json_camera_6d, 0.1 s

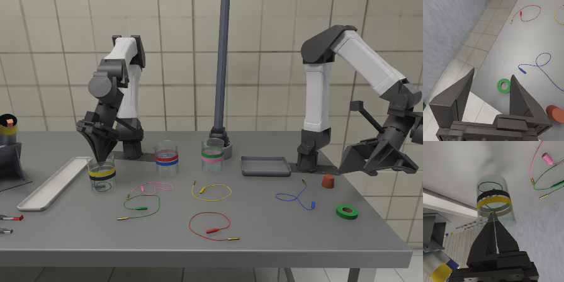R -306 56 809, -27 94 -19, 88 16 -44, 4. L 326 61 664, -60 73 -32, -30 16 94, 75. Camera 1260, 0 -94 -34
{"right": {"position": [-0.306, 0.056, 0.809], "rotation": [0.383, 0.286, 0.878, 0.883, 0.164, -0.439], "gripper": 0.004}, "left": {"position": [0.326, 0.061, 0.664], "rotation": [-0.742, -0.660, -0.118, -0.295, 0.163, 0.941], "gripper": 0.075}}

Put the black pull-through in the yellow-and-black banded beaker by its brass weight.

{"right": {"position": [-0.306, 0.059, 0.803], "rotation": [0.381, 0.307, 0.872, 0.885, 0.150, -0.440], "gripper": 0.000}, "left": {"position": [0.326, 0.061, 0.664], "rotation": [-0.742, -0.660, -0.118, -0.295, 0.163, 0.941], "gripper": 0.075}}
